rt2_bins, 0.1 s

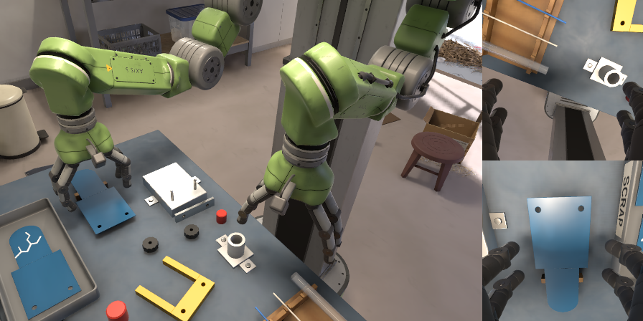R 498 -163 881, 0 0 -100, 99 -15 0, 93, tips 19 -55 147, 18 55 147, -18 55 147, -18 -55 147. L 360 198 943, 0 0 -100, 23 -97 0, 126, tips 18 74 147, 18 -74 147, -18 -74 147, -18 74 147. Base. Camera 705 375 1377, -60 -50 -62, -67 74 5

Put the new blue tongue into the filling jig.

0 127 129 118 128 128 128 65 128 128 128 128 128 128 128 128 128 128 128 128 128 128 128 128 128 128 0 128 128 128 128 128 128 128 128 128 128 128 128 128 128 128
